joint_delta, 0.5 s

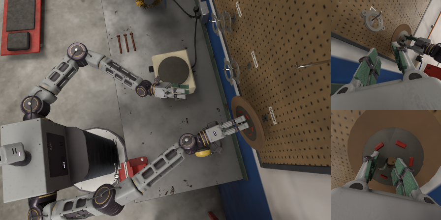R joints 113 2 -123 35 15 -18 23, 971 -50 537, 97 16 16, 16 3 -99, 44. L joints 85 52 -90 95 121 33 -173, 795 177 382, 84 -37 39, -54 -54 65, 40. Torso joints 354. Camera 637 -125 1424, 4 21 -98, 98 -20 0

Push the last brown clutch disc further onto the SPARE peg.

R467450488388543549466500 L500499500499499500501500
